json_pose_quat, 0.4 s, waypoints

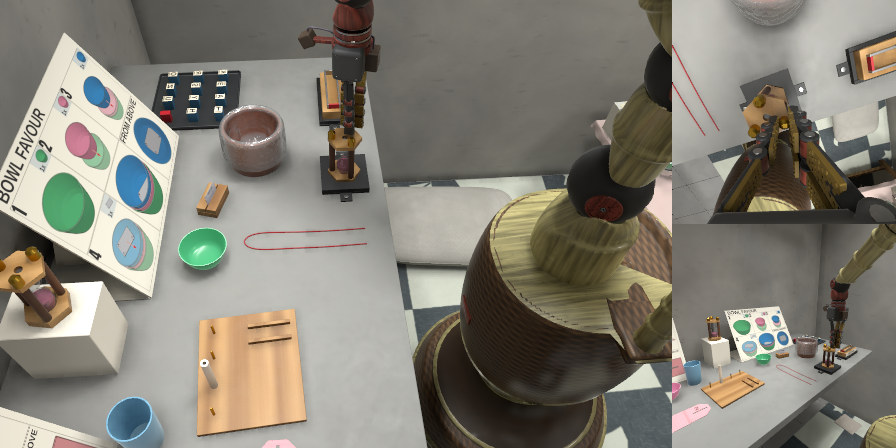R 431 -239 127, 0 1 -100, -30 -95 0, 12. Camera 520 569 801, -5 -64 -77, -100 8 0
{"arm": {"position": [0.431, -0.239, 0.127], "rotation": [0.003, -0.988, 0.154, 0.001], "gripper": 0.012}}

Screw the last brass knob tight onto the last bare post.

{"arm": {"position": [0.431, -0.239, 0.128], "gripper": 0.024}}
